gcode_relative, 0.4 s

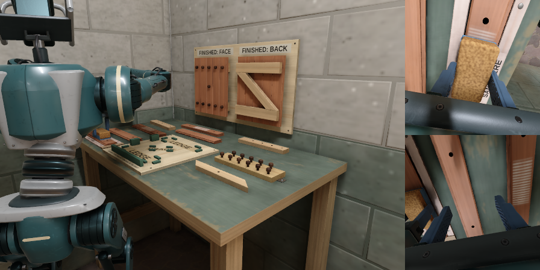R 574 -172 114, 0 1 -100, 50 -87 -1, 72. L 486 -57 43, 0 0 -100, -50 87 0, 51. Base. Camera -855 -307 361, 95 -18 -26, -19 -98 -1

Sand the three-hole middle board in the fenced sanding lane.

T2 G91 G1 X0.8 Y1.2 Z-0.5 A0.0 B0.0 C0.0 S41.1
